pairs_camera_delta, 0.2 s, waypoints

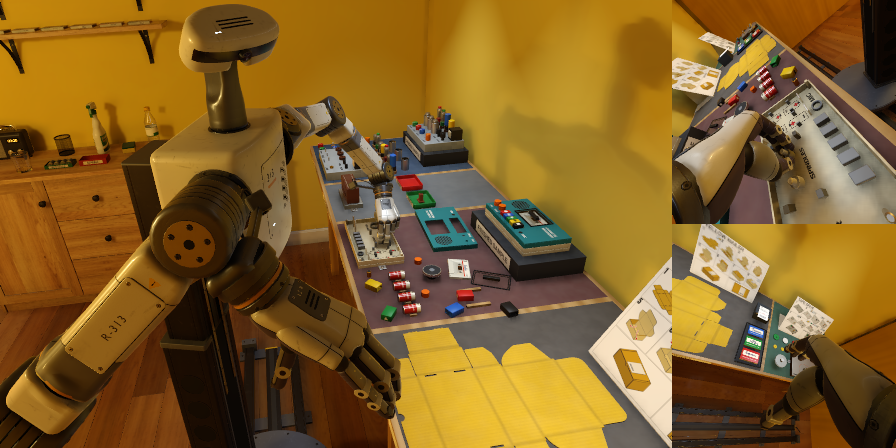R -3 169 524, 5 88 48, 99 3 -16, 96, tips 15 -12 123, 21 106 124, 4 106 125, -13 107 122, -28 104 102. L 157 50 1685, 2 90 44, -14 -43 89, 6, tips 15 -35 124, 24 -55 126, 6 -56 125, -10 -43 56, -22 -42 51. Base. Camera 891, -5 -88 -48

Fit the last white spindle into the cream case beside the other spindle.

R: position x=+0 y=+1 z=+0 | L: position x=+0 y=+0 z=+0 rotation rx=+0.1 ry=+0.1 rz=-0.4 grip=+2 thumb thumb_x=+0 thumb_y=+2 thumb_z=+0 index index_x=+0 index_y=-2 index_z=+0 middle middle_x=+0 middle_y=-2 middle_z=+0 ring ring_x=+0 ring_y=+1 ring_z=+1 little little_x=+0 little_y=+0 little_z=+0 | base forward=+0 left=+0 turn_left=+0.0
